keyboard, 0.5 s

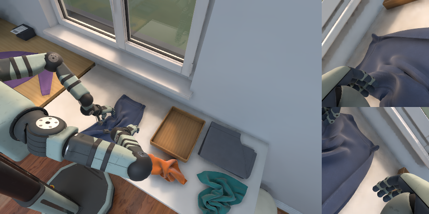R -110 946 498, 0 100 0, 49 0 87, 67, tips 13 0 105, 18 79 105, 3 79 105, -11 79 102. L -255 968 629, -1 100 1, -64 0 -77, 55, tips 13 -6 105, 17 -73 106, 3 -73 105, -10 -74 102. Base. Camera 1028, 5 80 60, 100 -7 0

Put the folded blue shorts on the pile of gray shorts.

R> x1 L> a1 f25
